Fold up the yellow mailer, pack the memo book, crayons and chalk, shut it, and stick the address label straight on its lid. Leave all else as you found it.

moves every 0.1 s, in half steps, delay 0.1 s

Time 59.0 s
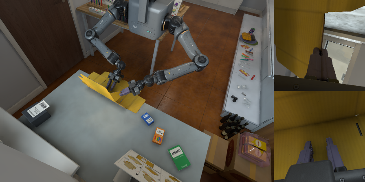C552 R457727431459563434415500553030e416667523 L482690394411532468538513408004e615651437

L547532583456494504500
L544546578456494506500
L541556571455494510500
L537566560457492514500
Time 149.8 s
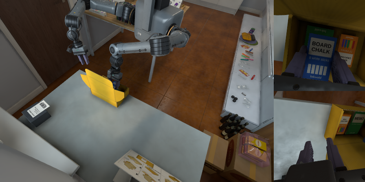C552 R413685459524593472595471487030e406612552 L469702418487596476413501550049e535599404

hold
hold
hold
L499538496
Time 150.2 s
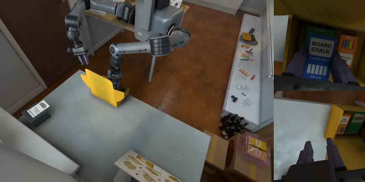C552 R414685459524593471595471487030e406612552 L469702418487596476413500549049e535599404

L499576494
L499588496
L498580498
L500560500
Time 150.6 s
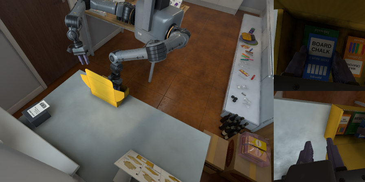C552 R414685459524593472595471487030e406612552 L469717416487596476413501549049e532608403

L502536500500502502513
L500514500
hold
hold
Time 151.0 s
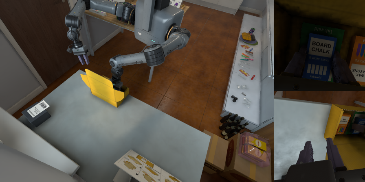C552 R414685459524593471595471487030e406612552 L469724416486596476413500550057e530614403

L500500500
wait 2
R481500482500524500500 L504456509
R464500464500542500500 L509414514500500500468
R473498472500530500500 L517400509e532434494
